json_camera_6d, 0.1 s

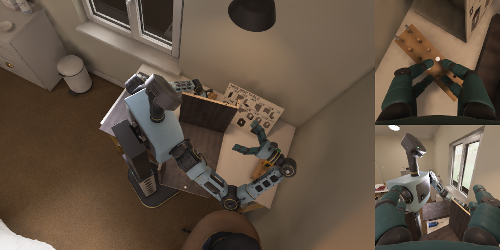R 250 44 1065, -77 -60 20, 63 -69 37, 112, tips 18 -73 127, 19 73 127, -19 73 127, -19 -73 127. L 134 -193 1881, 33 37 87, 4 91 -40, 14, tips 18 16 132, 19 -15 131, -19 -16 131, -19 15 131. Base. Camera 2448, 8 -40 -91
{"right": {"position": [0.250, 0.044, 1.065], "rotation": [0.086, -0.407, -0.910, 0.629, -0.686, 0.366], "gripper": 0.112, "thumb": [0.018, -0.073, 0.127], "index": [0.019, 0.073, 0.127], "middle": [-0.019, 0.073, 0.127], "ring": [-0.019, -0.073, 0.127]}, "left": {"position": [0.134, -0.193, 1.881], "rotation": [0.943, -0.167, -0.289, 0.038, 0.914, -0.403], "gripper": 0.014, "thumb": [0.018, 0.016, 0.132], "index": [0.019, -0.015, 0.131], "middle": [-0.019, -0.016, 0.131], "ring": [-0.019, 0.015, 0.131]}, "base": [0.000, 0.000, 0.000]}

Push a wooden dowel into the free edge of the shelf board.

{"right": {"position": [0.250, 0.044, 1.065], "rotation": [0.086, -0.407, -0.910, 0.629, -0.686, 0.366], "gripper": 0.112, "thumb": [0.018, -0.074, 0.126], "index": [0.019, 0.073, 0.127], "middle": [-0.019, 0.073, 0.127], "ring": [-0.019, -0.073, 0.127]}, "left": {"position": [0.135, -0.190, 1.886], "rotation": [0.943, -0.167, -0.289, 0.039, 0.915, -0.403], "gripper": 0.015, "thumb": [0.018, 0.016, 0.132], "index": [0.019, -0.015, 0.131], "middle": [-0.019, -0.016, 0.132], "ring": [-0.019, 0.015, 0.131]}, "base": [0.000, 0.000, 0.000]}
